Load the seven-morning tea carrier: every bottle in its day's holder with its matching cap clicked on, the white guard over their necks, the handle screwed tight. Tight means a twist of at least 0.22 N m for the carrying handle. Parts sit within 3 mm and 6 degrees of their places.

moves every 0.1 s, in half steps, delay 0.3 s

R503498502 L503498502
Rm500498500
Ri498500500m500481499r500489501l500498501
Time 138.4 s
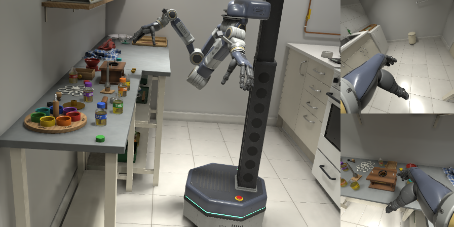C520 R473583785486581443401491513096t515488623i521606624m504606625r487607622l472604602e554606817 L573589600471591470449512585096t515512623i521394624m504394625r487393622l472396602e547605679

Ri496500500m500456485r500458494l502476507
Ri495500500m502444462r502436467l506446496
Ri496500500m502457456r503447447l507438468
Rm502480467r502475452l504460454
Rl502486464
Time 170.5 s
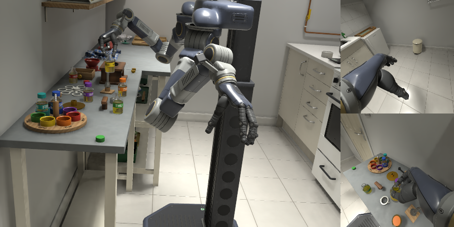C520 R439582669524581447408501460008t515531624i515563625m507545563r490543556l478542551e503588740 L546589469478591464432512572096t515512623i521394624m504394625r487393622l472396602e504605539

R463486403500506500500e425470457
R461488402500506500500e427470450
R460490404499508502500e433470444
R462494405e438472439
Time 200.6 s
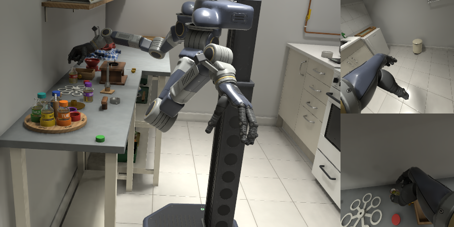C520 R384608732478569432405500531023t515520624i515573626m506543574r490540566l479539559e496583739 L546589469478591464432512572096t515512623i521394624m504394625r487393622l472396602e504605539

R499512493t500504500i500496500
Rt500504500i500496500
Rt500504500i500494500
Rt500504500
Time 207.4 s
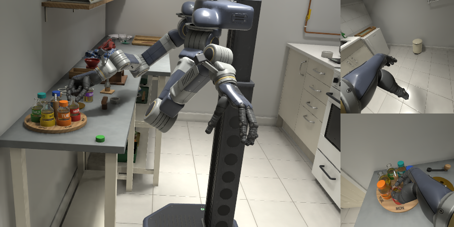C520 R419610584477569431405501532009t516530624i516562625m506545563r490543556l478542551e472597685 L546589468478591465432512572096t515512623i521394624m504394625r487393622l472396602e504605539

R503500502t502509498i501492498
R503502502t501500500i500499500
Rt500498500i500501500
Rt500497500i500503500
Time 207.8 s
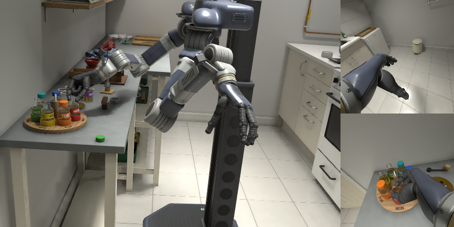C520 R419610584477569431405500532009t516530624i516562625m506545563r490543556l478542551e472597685 L546589468478591465432512572096t515512623i521394624m504394625r487393622l472396602e504605539

Rt500497500i500504500
Rt500495500i500506500m500500502r500499502l500499501
Rm500500506r500500504l500499504
Rt499497500i499504500r500499504l500499503
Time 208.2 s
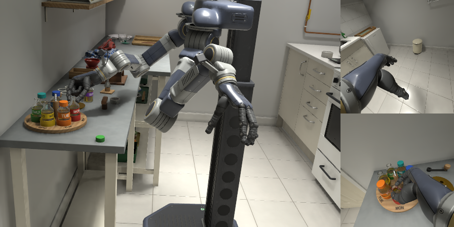C520 R419610584477569431405500532012t516527624i516564625m506545563r490543556l478542551e473597685 L546589468478591465432512572096t515512623i521394624m504394625r487393622l472396602e504605539

R502496504m500500506l501499505
R503484506m500500505r500497504l500500503
R504474518m500499504r500498504l500500503e493490512
R504476550m500499504r500499504l500500502e503498539
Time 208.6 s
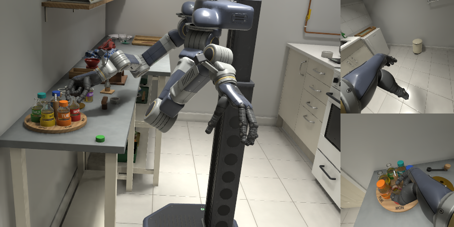C520 R419610584477569431405501532019t516523624i516570625m506544568r490542560l478540554e473597685 L546589468478591465432512572096t515512623i521394624m504394625r487393622l472396602e504605539

R504484583t500496500i500504500m500500502r500500502e521512565
R504492601503498499500t500494500i500506500r500500502e533518579
R503496608t500494500l501500501e543516582
R503498608503498499500e550514582
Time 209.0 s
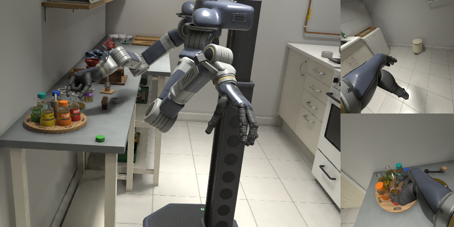C520 R419606589477569431405500532020t515522624i515571625m507543573r490540564l478540558e472596689 L546589468478591465432512572096t515512623i521394624m504394625r487393622l472396602e504605539

R503500608503498499500l501499501e555512577
R502500609504498498500e559508575
R502500609504498498500e562502570
R504500610503498499500e565496567
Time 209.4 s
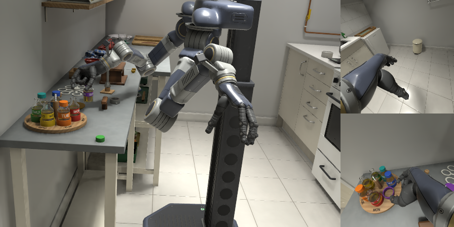C520 R420605612478570432405500531029t515516624i515577625m507544574r490540566l479540559e482600707 L546589468478591465432512572096t515512623i521394624m504394625r487393622l472396602e504605539

R502498609503498499500e565490564
R502498605504498500500e561486555
R504500594e556484548
R501504567501498498500e541488533
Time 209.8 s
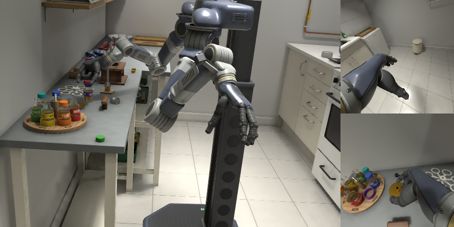C520 R420606636480572434404500530030t515516624i515577625m507544574r490540566l479539559e496601723 L546589468478591465432512572096t515512623i521394624m504394625r487393622l472396602e504605539

R501508539e523492516
R500506516
R501502505
hold
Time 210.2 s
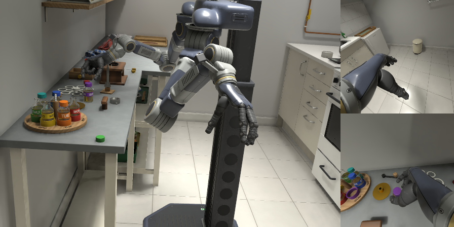C520 R420606656481573435404500528030t515516624i515577625m507544574r490540566l479539559e508598733 L546589469478591465432512572096t515512623i521394624m504394625r487393622l472396602e504605539

hold
hold
hold
R500500500
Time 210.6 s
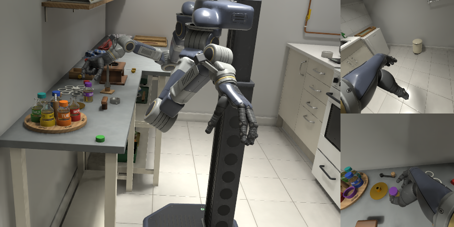C520 R420607658481573435404500528030t515516624i515577625m507544574r490540566l479539559e510598734 L546589468478591465432512572096t515512623i521394624m504394625r487393622l472396602e504605539

hold
R503500499
hold
hold
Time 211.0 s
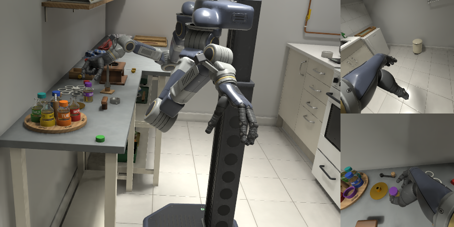C520 R420607658481573435404500528030t515516624i515577625m507544574r490540566l479539559e510598734 L546589468478591465432512572096t515512623i521394624m504394625r487393622l472396602e504605539

hold
R500512496502500501500
R498524492t500505500i500496500
R499530490t500506500i500495500
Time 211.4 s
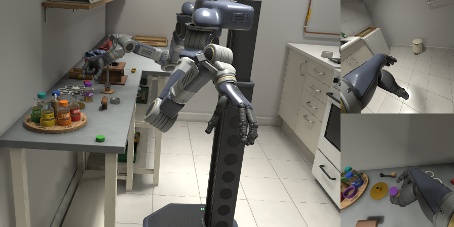C520 R420607658481573435404500528030t515516624i515577625m507544574r490540566l479539559e510598734 L546589468478591465432512572096t515512623i521394624m504394625r487393622l472396602e504605539

R499528490i500495500
R500516496t500505500i500495500
Rt500504500i500495500
R502500501t500504500i500495500
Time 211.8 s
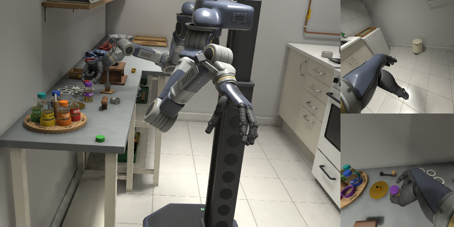C520 R419612656481574435404500528025t515519624i515574625m507544574r490540566l479539559e510601732 L546589468478591465432512572096t515512623i521394624m504394625r487393622l472396602e504605539

Rt500504500i500495500
Rt500505500i500497500
Rt500503499i500496499
Rt501511497i502488497m500500498r500501498l500500498
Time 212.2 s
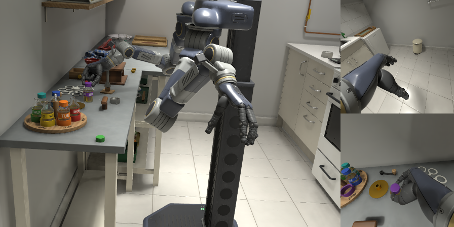C520 R419614655481574435404500528017t515524625i515569626m507544574r490540566l479539559e511602731 L546589468478591465432512572096t515512623i521394624m504394625r487393622l472396602e504605539

Rt502518495i503480494m500500497r500500497
Rt502521494i503478493m500500497l501500497
Rt502522494m500500497r500500497
R502496501t502522493m500500497r500500497l501501497
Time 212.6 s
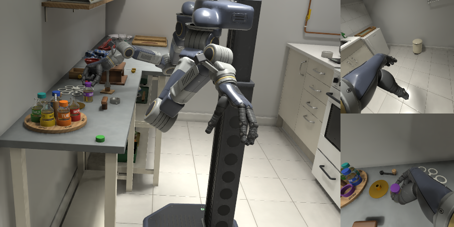C520 R419614655481574435404500528015t515526624i515568625m507544574r490540566l479539559e511602731 L546589468478591465432512572096t515512623i521394624m504394625r487393622l472396602e504605539

R502486501m500500497
R503472499m500500497r500500497l500500498
R502454485500502500500i504479493m500500497l500500498e465482505
R498442467500504500500e444478498
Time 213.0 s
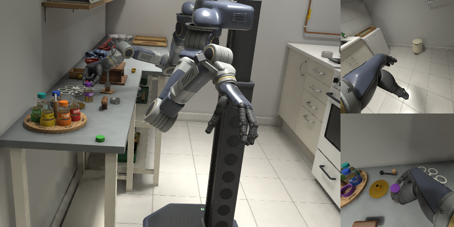C520 R419614655481574435404500528014t515526624i515566625m507544570r490540562l479539556e511602731 L546589468478591465432512572096t515512623i521394624m504394625r487393622l472396602e504605539

R495452440500506500500m500500497r500501497l500501498e426484476
R492470417500506500500e419490456
R490484405500506500500e420494443
R490492405499506502500m500501498r500501499l500501499e425492434
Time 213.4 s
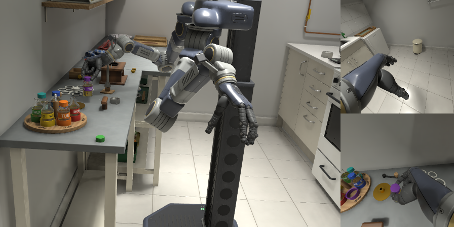C520 R419605652480574436404500529014t515527624i516566625m507544566r490540559l479540553e503598731 L546589469478591464432512572096t515512623i521394624m504394625r487393622l472396602e504605539

R490496405499506502500e429490430
R490496405499506502500e434486426
R493496404499506502500r499501499e440482420
R493496406500506500500e446480416
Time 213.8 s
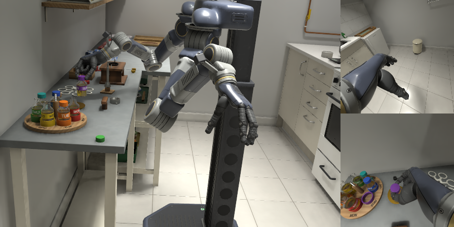C520 R416601632477574437406500534014t515527624i516566625m507544564r490541557l478541552e486596719 L546589468478591465432512572096t515512623i521394624m504394625r487393622l472396602e504605539

R492496413500506500500e454478419
R493498423499506502500e465480427
R496502447499504502500
R498506471
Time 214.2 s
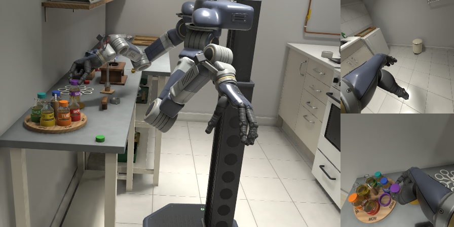C520 R414600610474574438408500538014t515527624i516566625m507545563r490542556l478541551e473593702 L546589468478591464432512572096t515512623i521394624m504394625r487393622l472396602e504605539

R500504491
hold
hold
hold
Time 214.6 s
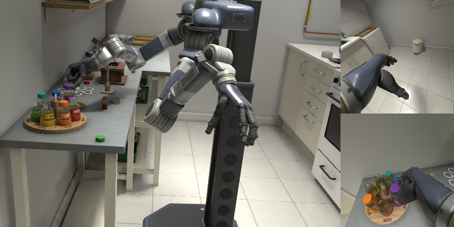C520 R412601597472574439409500541014t515527624i516566625m507545563r490542556l478541551e468590690 L546589468478591465432512572096t515512623i521394624m504394625r487393622l472396602e504605539

R503512502t503521494r500501500
R503526502
R502532504
R502530504
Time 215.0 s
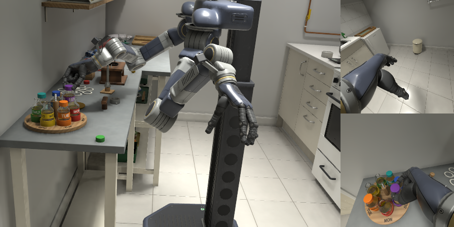C520 R412602597472574438409500541014t515527624i516566625m507545563r490542556l478541551e468590690 L546589468478591465432512572096t515512623i521394624m504394625r487393622l472396602e504605539

R502518501
hold
R503498502
hold
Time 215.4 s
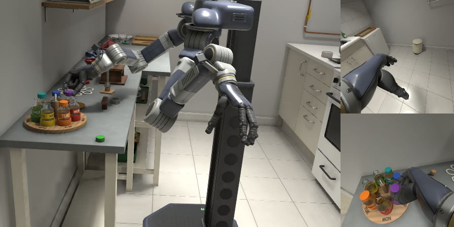C520 R412608597472574439409500541014t516526624i516566625m507545563r490543556l478541551e470594690 L546589468478591465432512572096t515512623i521394624m504394625r487393622l472396602e504605539

hold
hold
hold
hold
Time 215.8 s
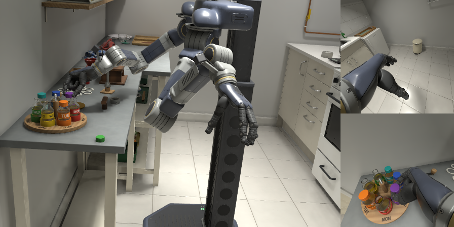C520 R412609597472574439409500541014t516526624i516566625m507545563r490543556l478541551e471594690 L546589468478591465432512572096t515512623i521394624m504394625r487393622l472396602e504605539

hold
R502500504t502511497i501489497
R502502504t501500500i500499500
Rt500498500i500502500
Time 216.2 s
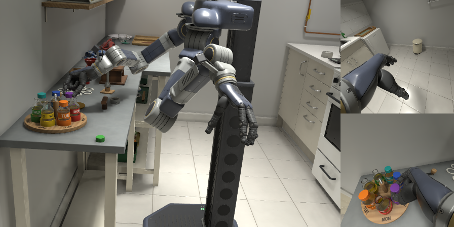C520 R412609597472574439409500541014t516526624i516566625m507545563r490543556l478541551e471594690 L546589468478591465432512572096t515512623i521394624m504394625r487393622l472396602e504605539

Rt499498500i500503500
Rt499497500i500504500
Rt499493500i500507500m500499503r500499502l500499501
Rm500499506r500498504l500499504
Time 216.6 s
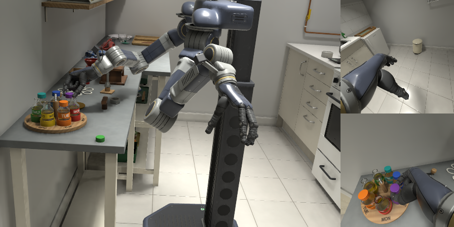C520 R412610597472574438409500541017t516525625i516568626m507545563r490543556l478541551e471594691 L546589468478591465432512572096t515512623i521394624m504394625r487393622l472396602e504605539

Rt500496500i499504500r500499503l500499503
Rm499500506r500499506l501499506
R504486505m499500506r500499505l501499504e492488502
R508472507l501499504
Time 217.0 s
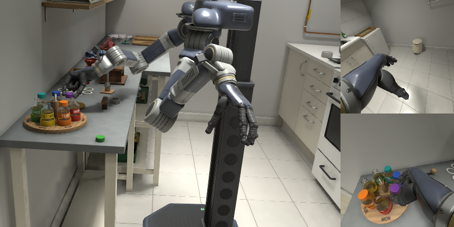C520 R413610597472574438409500541025t515519624i516574626m507544565r490542558l478541552e471594691 L546589468478591465432512572096t515512623i521394624m504394625r487393622l472396602e504605539

R520464493505494499500r500500502
R536460472509488496500t500498500i500502500r500500502
R551470446512482495500m500500501l500500501
R559488428514478496500e478470446
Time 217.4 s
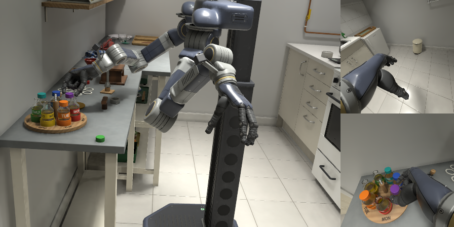C520 R413607598472574438409500541027t515518624i515576626m506544573r490540564l479539558e470593691 L546589468478591465432512572096t515512623i521394624m504394625r487393622l472396602e504605539

R564498419514476496500e481470436
R565500418514476496500e487472430
R563500418515478497500e492472424
R563500418515478497500e498470423
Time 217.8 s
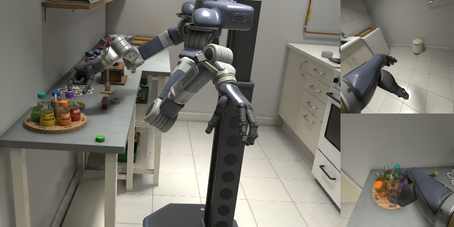C520 R424601587482580442404499529029t515516624i515577626m506544574r490540566l478539559e465587683 L546589468478591465432512572096t515512623i521394624m504394625r487393622l472396602e504605539

R564504417515476497500e505472422
R563510418514476499500e511476424
R551534430513478501500e515486437
R539560444513478501500
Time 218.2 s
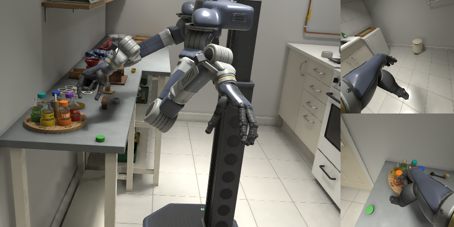C520 R438602568494586450401500511030t515516624i515578626m506544574r490540566l478539560e464580666 L546589468478591465432512572096t515512623i521394624m504394625r487393622l472396602e504605539

R522576462513478501500
R509578480512480500500
R502562492506488501500
R501540498502494501500
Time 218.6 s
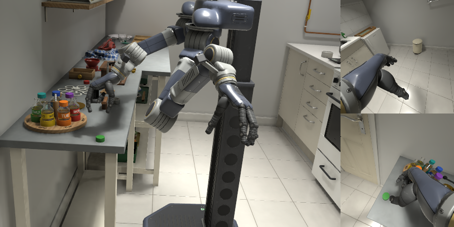C520 R449610552502592460400500494030t515516624i515578626m506544574r490540566l478539560e467577652 L546589468478591465432512572096t515512623i521394624m504394625r487393622l472396602e504605539

R501518498
R502506501
hold
hold
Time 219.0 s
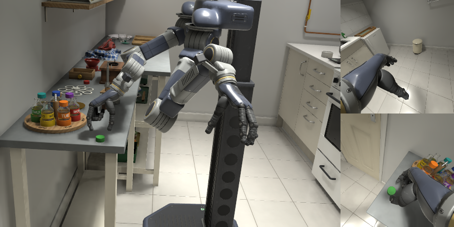C520 R451624549506594466401500484030t515516624i515578626m506544574r490540566l478539560e470581650 L546589468478591465432512572096t515512623i521394624m504394625r487393622l472396602e504605539

R502510501
R502524497t500505500i500495500e505500491
R503530495t500506500
R502526497i500494500
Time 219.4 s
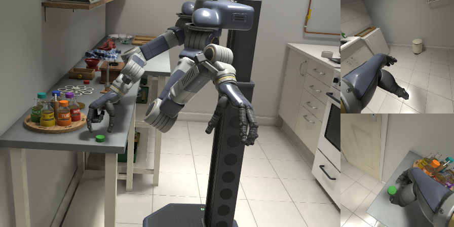C520 R451625549506594466401500483030t515516624i515578626m506544574r490540566l478539560e470582650 L546589468478591465432512572096t515512623i521394624m504394625r487393622l472396602e504605539

R503516499t500505500i500494500
Rt500504500i500494500
Rt500504500i500494500
Rt500504500i500494500
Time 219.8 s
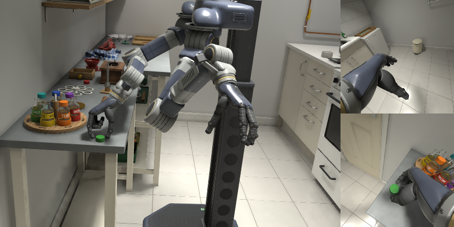C520 R451631548506594466401500483023t515521625i515573626m506544574r490540566l478539560e472583649 L546589468478591465432512572096t515512623i521394624m504394625r487393622l472396602e504605540

Rt500505500i500494500
Rt500504499i500495499
Rt500511497i501489496m500500498r500500498l501500498
Rt501517495i502483494m500500497r500500497
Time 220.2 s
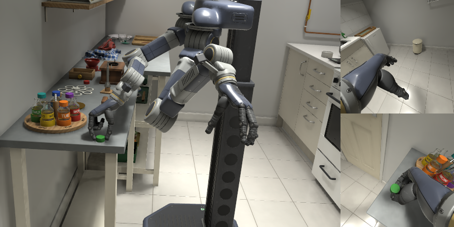C520 R451631548506594466401500483016t515524625i515567626m506544574r490540566l478539560e472583649 L546589468478591465432512572096t515512623i521394624m504394625r487393622l472396602e504605540

Rt501518495l501500497
Rt502518495i503483495m500500497r500500497l501500497
Rm500500497r500500497
R501486503m500500497l501500498
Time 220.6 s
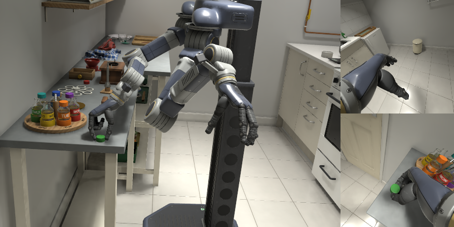C520 R451631548506594466401500483014t515525624i515565625m506544573r490540564l479539558e472583649 L546589468478591465432512572096t515512623i521394624m504394625r487393622l472396602e504605540

R502468501502500501500m500500497r500500497l500500498
R502438501504498500500
R502414501506498501500m500500497r500501497l500500498e484456484
R496402502510496503500e483444481
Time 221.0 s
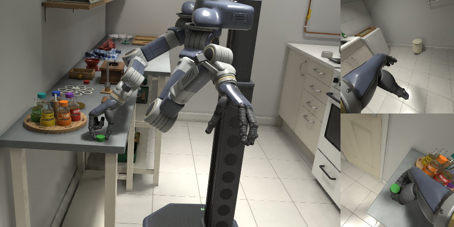C520 R451630548506594466401500483014t515526624i516566625m506544569r490540561l479539555e472583649 L546589468478591465432512572096t515512623i521394624m504394625r487393622l472396602e504605540

R487400506512496502500m500500497r500501498l500501498e485440482
R462416518511496501500
R435440530511496501500
R414464538512496502500m500501498r500501499l500501499
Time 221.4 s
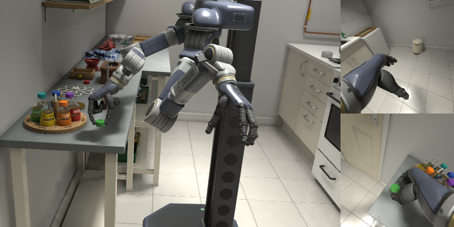C520 R450614548505596471402499482014t515526624i516566626m506544566r490541558l479539553e469575647 L546589468478591465432512572096t515512623i521394624m504394625r487393622l472396602e504605539

R407482542512496502500
R407492542511496501500
R406496541510496503500r499501499l500501500e490478510
R406496541511496504500e494474503
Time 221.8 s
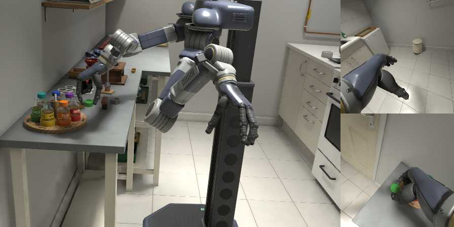C520 R437600553504598480402500479014t515526624i516566626m506544564r490541557l478540552e465566648 L546589468478591465432512572096t515512623i521394624m504394625r487393622l472396602e504605539

R405494542511496504500e498474496
R406496543510496503500
R410496541509496505500
R425502535509496505500
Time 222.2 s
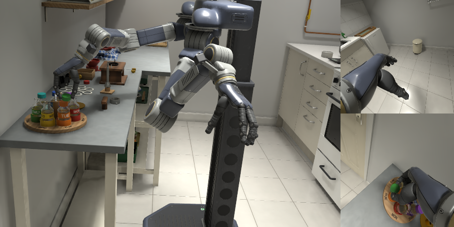C520 R415599562503599489403500475014t515526624i516566625m506545562r490542556l478542551e463561650 L546589468478591465432512572096t515512623i521394624m504394625r487393622l472396602e504605539

R439506527507498504500
R451510521505498503500
R473520515
R493522508502500504500
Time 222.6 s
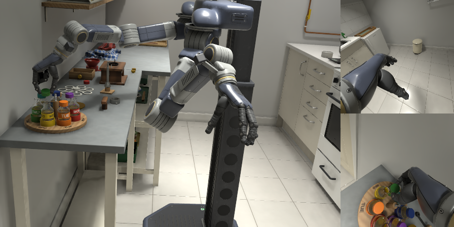C520 R395600571502600497404501472014t515526624i516566626m506545562r490542556l478542551e464556646 L546589468478591465432512572096t515512623i521394624m504394625r487393622l472396602e504605539

R501514505
R502504504
hold
hold
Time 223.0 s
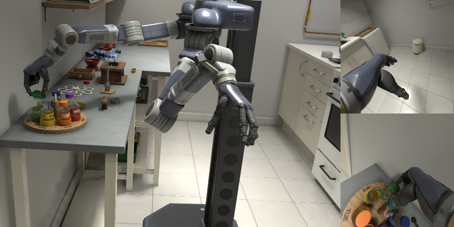C520 R388603574500600500404500471014t515526624i516566626m506545562r490542556l478542551e468553639 L546589468478591465432512572096t515512623i521394624m504394625r487393622l472396602e504605539

hold
hold
hold
hold
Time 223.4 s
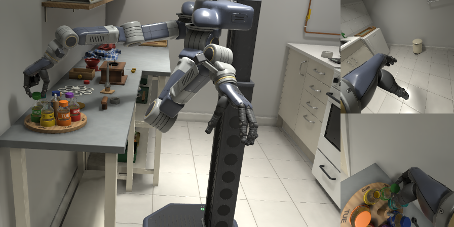C520 R388604574500600500404500471014t515526624i516566626m506545562r490542556l478542551e468553638 L546589468478591465432512572096t515512623i521394624m504394625r487393622l472396602e504605539

R507506504
R509512505
R506510510
R502504513
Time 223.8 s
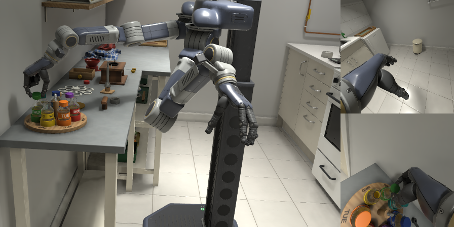C520 R388604574500600500404500471014t515526624i516566626m506545562r490542556l478542551e468553638 L546589468478591465432512572096t515512623i521394624m504394625r487393622l472396602e504605539

R502502513497498498500
R500500512495498497500
R500500512482500495500
R502502513470500492500
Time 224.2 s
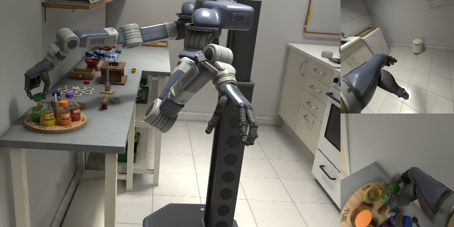C520 R388607575500600500404500471014t515526624i516566626m506545562r490542556l478542551e466556642 L546589468478591465432512572096t515512623i521394624m504394625r487393622l472396602e504605539

R501504514466500490500
R501502510468500491500
R501502505474500492500
R503500502481500494500
